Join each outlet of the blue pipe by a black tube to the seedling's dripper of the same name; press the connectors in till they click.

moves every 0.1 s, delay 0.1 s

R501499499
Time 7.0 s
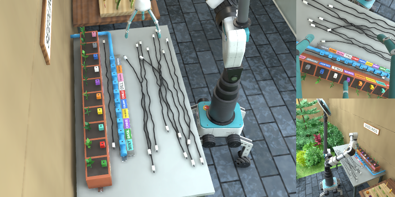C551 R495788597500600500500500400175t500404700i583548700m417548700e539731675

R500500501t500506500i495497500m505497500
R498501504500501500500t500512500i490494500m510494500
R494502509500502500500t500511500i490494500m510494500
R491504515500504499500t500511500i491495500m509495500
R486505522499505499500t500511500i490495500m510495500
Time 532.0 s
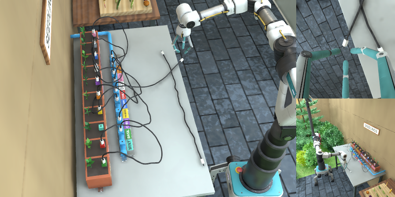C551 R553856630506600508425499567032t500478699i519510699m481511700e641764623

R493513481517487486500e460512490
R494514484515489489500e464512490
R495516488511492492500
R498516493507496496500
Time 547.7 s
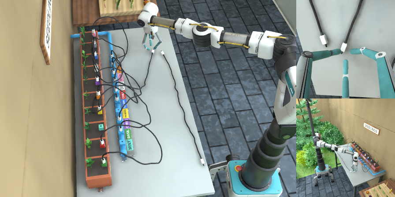C551 R507863645504599509407501537027t500480699i517510699m483510699e569777573

B500498500
R503498496
B500499500
hold
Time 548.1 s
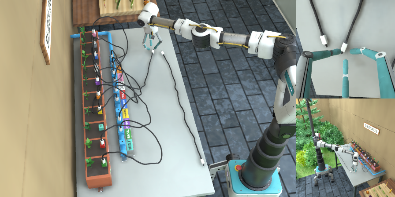C551 R507863645504599509407501537027t500480699i517510699m483510699e568777572

hold
Re505497509
hold
hold
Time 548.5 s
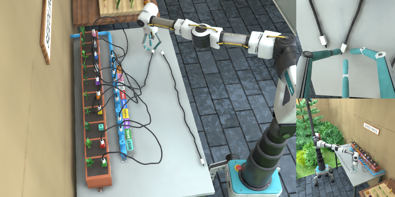C551 R507863645504599509407501537027t500480699i517510699m483510699e568777572

hold
hold
R503498498500500500500
R502498498
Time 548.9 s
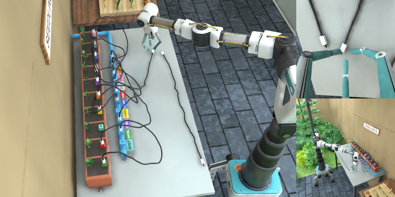C551 R507863645504599509407501537027t500480699i517510699m483510699e568776572

R500497497
R496497495500498501500
R494495495499497502500
R492493495499497502500
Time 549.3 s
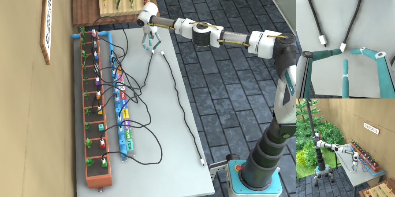C551 R506863645504600509407500536027t500480699i517510699m483510699e569776573

R491492494498497502500
R492491492498496502500e524499540
R495490490498496502500e527498541
R498489487498495502500e527496536
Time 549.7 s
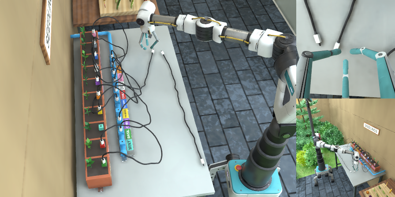C551 R501861644502600507406500533027t500480699i517510699m483510699e574775582

R502489483497495502500
R505490479497494502500
R508490477497494501500
R511491477497495501500
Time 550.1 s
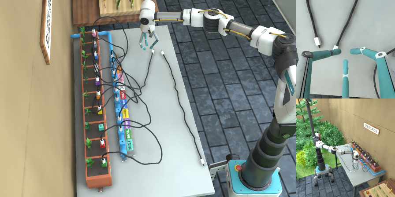C551 R501857639500600504404498527027t500480699i517510699m483510699e584773596

R513492477497495500500
R515493479497496500500e519495517
R514494482498496499500
R513495485498497499500
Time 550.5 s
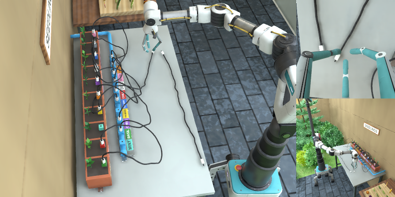C551 R505855632499600502402499522027t500480699i517510699m483510699e594772606

R509496489
R506498493
hold
hold
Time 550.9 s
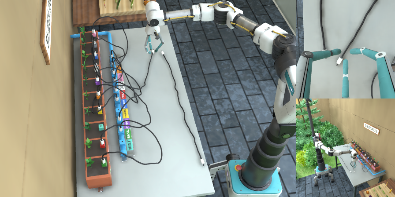C551 R508854629500600500402500520027t500480699i517510699m483510699e598770609

hold
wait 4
B500496500
B501485500
R501499500 B503471500
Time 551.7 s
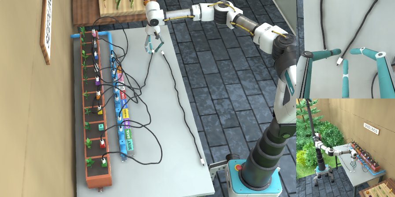C551 R508854629500600500402500520027t500480699i517510699m483510699e598770609

B503461499
B503460499
B502469500
B502485500
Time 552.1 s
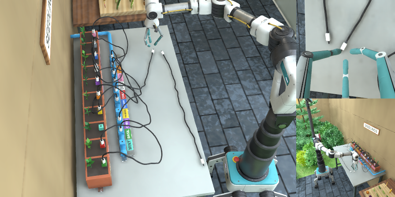C551 R507854644500600500402500520027t500480699i517510699m483510699e597771623

hold
R501491488
hold
hold
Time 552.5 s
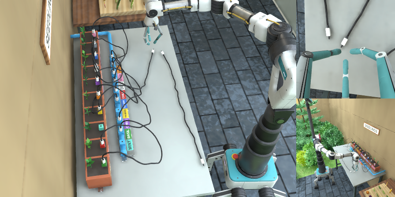C551 R506854647500600500402500520027t500480699i517510699m483510699e597770628

hold
hold
hold
hold
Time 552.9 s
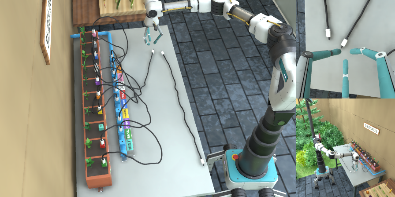C551 R506854648500600500402500520027t500480699i517510699m483510699e597770627

hold
hold
R503504495
R504512492
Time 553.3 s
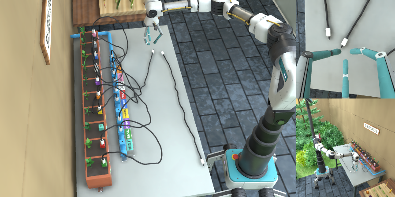C551 R506854648500600500402500520027t500480699i517510699m483510699e597770628

R506522488
R506527486500499500500
R506528488
R503524491
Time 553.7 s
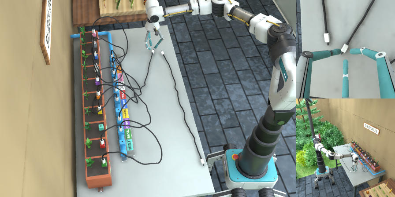C551 R508862644501600500402501519027t500480699i517510699m483510699e598773628

R502518495
R501512497500500501500
R502506499
hold
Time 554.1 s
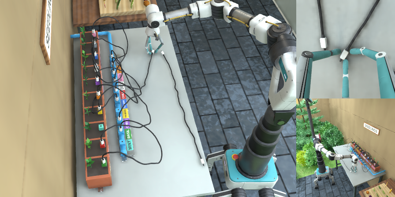C551 R508869643500600500402500519027t500480699i517510699m483510699e598776627

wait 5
R501500500
hold
hold
hold
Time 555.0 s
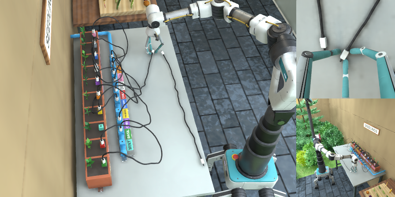C551 R508869643500600500402500519027t500480699i517510699m483510699e598776627

R502498499
R502497499
hold
R501497500t500502500i498499500m502499500
R501499499t500504500i496498500m504498500
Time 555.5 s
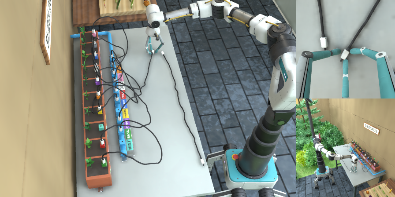C551 R508869643500600500402500519027t500480699i517510699m483510699e598776628

R501500499t500504500i496498500
Rt500504500i496497500m504498500
Rt500499500i496497500m504498500
Rt500506498i493495497m507496497
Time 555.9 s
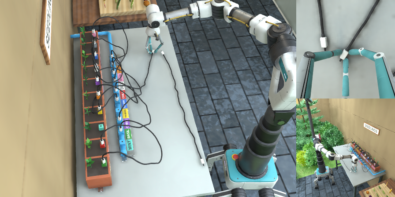C551 R508869643500600500402500519019t500483700i513508700m487508700e598776628

R501499499501500500500t500520492i478486489m521487490
R501500497508499498500t500533485i466479480m533479481
R500500495515497497500t500536483i469477481m530476481
R500500492519494495500t500533485i468477479m532477479
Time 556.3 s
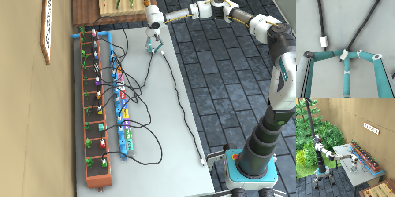C551 R508870643501600505402500518007t500486698i504507696m496507696e598776627

R500501493521490494500t500532486e487501490
R500502493521486492500
R500503494521483490500i468476480
R500504494520479488500
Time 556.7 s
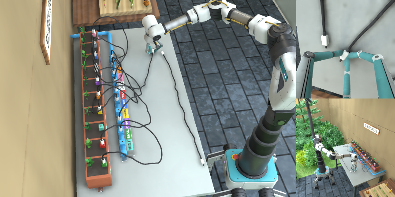C551 R508870643506595530400504506007t500487697i503508696m496507696e594777625

R501505494519476485500
R501506494518473481500
R501507495518471477500
R501507495517468472500
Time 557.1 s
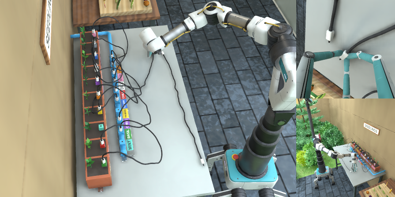C551 R508870642510586550404521484007t500487697i501507695m495507697e588779619

R502507496515469470500i472477481e477509472
R502505498511478477500
R503500500i477477482
R504490501i481477485
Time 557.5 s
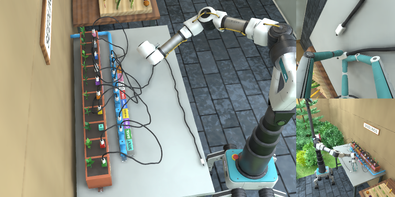C551 R507870642513570570427555459010t500487697i494507693m489504697e581781611

R504479501
R502470500i478477483
R502468499
R502477499
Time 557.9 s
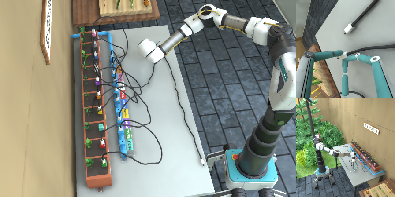C551 R508863643514569571429556458010t500487697i494507693m490504697e581778612

hold
R501495499500500499500
hold
hold
